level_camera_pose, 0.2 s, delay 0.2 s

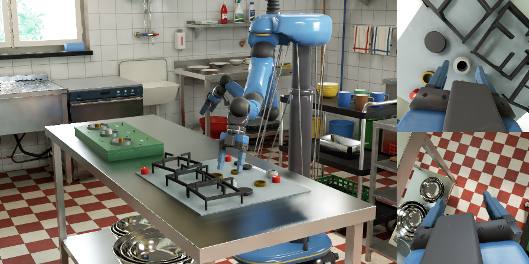R 42 615 3188, -48 82 30, 52 0 85, 94. L 107 575 1897, -17 94 -29, -87 0 50, 65. Base. Camera 650, 0 23 97, 100 1 0
R511654999452582530552500585094 L527644724483594471413500550065 B500500500

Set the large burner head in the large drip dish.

L526647724484594470413500549065
